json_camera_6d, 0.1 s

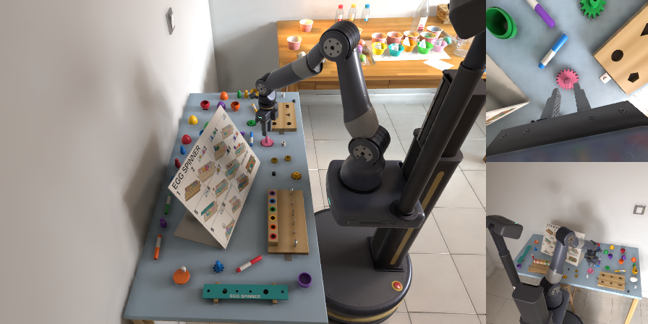R 101 -132 1396, 5 72 69, 52 -61 60, 28. Base. Camera 957, -5 -71 -70
{"arm": {"position": [0.101, -0.132, 1.396], "rotation": [-0.851, -0.334, 0.406, 0.524, -0.606, 0.598], "gripper": 0.028}, "base": [0.000, 0.000, 0.000]}

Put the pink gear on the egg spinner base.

{"arm": {"position": [0.103, -0.129, 1.401], "rotation": [-0.846, -0.339, 0.412, 0.531, -0.603, 0.595], "gripper": 0.028}, "base": [0.000, 0.000, 0.000]}
